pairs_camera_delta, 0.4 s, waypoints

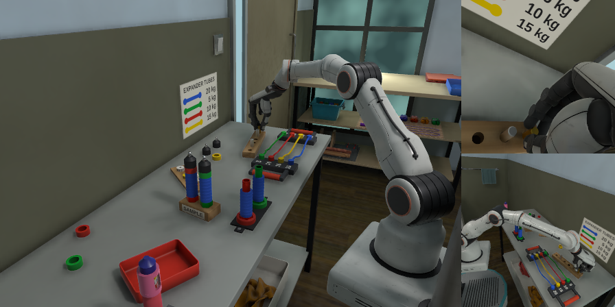R 130 -124 1526, 1 91 42, -70 -29 66, 4, tips 21 51 177, 34 78 178, 9 76 177, -14 58 82, -30 58 74. Base. Camera 567, -1 -91 -41

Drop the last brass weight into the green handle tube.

position x=+0 y=-29 z=-15 grip=-4 thumb thumb_x=+0 thumb_y=+5 thumb_z=-1 index index_x=-1 index_y=-4 index_z=-1 middle middle_x=+0 middle_y=-3 middle_z=-1 ring ring_x=+0 ring_y=+2 ring_z=-2 little little_x=+0 little_y=+1 little_z=-2 | base forward=+0 left=+0 turn_left=+0.0
